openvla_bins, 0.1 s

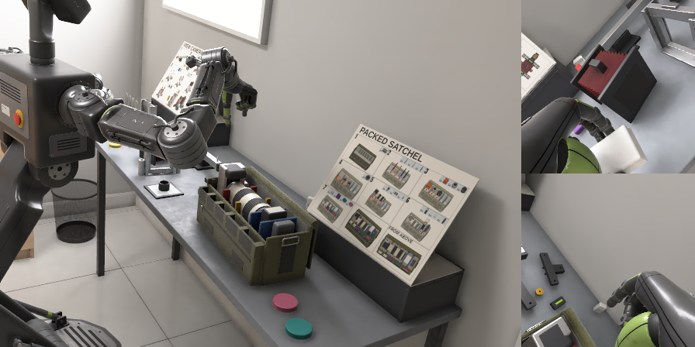R -69 -163 1557, -2 86 51, 57 -41 71, 41, tips 15 8 124, 15 85 126, 6 44 74, -10 41 66, -22 39 59. L -539 -152 2116, -13 91 39, -95 0 -32, 40, tips 15 -18 125, 23 -73 125, 6 -73 125, -10 -41 57, -22 -40 52. Base. Camera 814, 12 -92 -38

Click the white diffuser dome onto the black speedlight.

128 128 128 128 128 128 111 128 128 128 128 128 128 128 128 128 128 128 128 128 128 128 134 116 118 126 131 129 68 128 128 128 128 128 128 128 128 128 127 127 127 128 128 128 128 128 128
